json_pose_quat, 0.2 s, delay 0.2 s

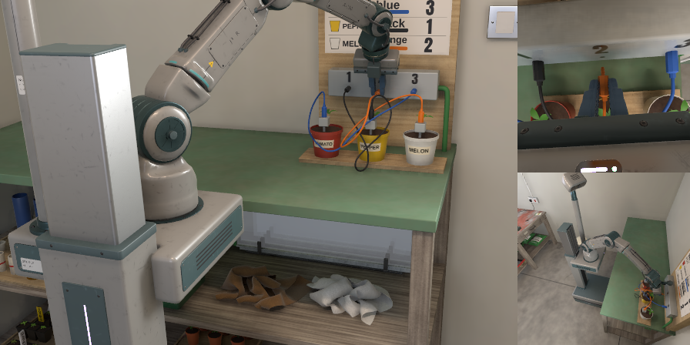R 718 -302 182, 47 2 -88, 2 -100 -2, 13. Base. Camera -915 -595 540, 88 35 -33, 36 -93 -4
{"arm": {"position": [0.718, -0.302, 0.182], "rotation": [0.010, -0.970, -0.008, -0.243], "gripper": 0.013}, "base": [0.000, 0.000, 0.000]}

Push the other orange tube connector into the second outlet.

{"arm": {"position": [0.733, -0.302, 0.183], "rotation": [0.009, -0.969, -0.004, -0.247], "gripper": 0.000}}
